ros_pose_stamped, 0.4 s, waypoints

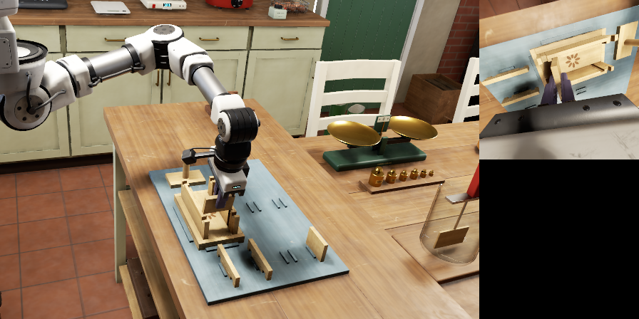R 604 -242 117, 5 24 -97, 12 96 25, 9. Base. Camera 139 -1009 748, 48 72 -50, 87 -49 12
pose: {position: {x: 0.6037, y: -0.2420, z: 0.1166}, orientation: {x: 0.062, y: 0.990, z: 0.123, w: 0.017}}
gripper: {position: 0.0090}
base: {forward: 0.0000, left: 0.0000, turn_left: 0.000}

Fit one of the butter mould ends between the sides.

pose: {position: {x: 0.6065, y: -0.2412, z: 0.1126}, orientation: {x: 0.061, y: 0.996, z: 0.071, w: 0.007}}
gripper: {position: 0.0003}
